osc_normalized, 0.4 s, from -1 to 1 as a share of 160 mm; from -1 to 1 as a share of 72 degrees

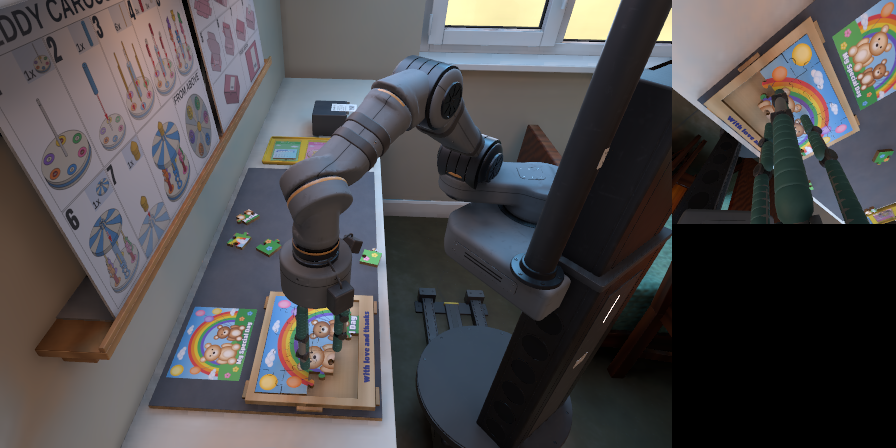R 69 555 46, -1 4 -100, 50 86 3, 56. Base. Camera -301 779 633, 64 -46 -61, -58 -82 1

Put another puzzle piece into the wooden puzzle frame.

[0.575, -0.052, 0.025, 0.090, 0.025, -0.330, 0.13, 0.000, 0.000, 0.000]
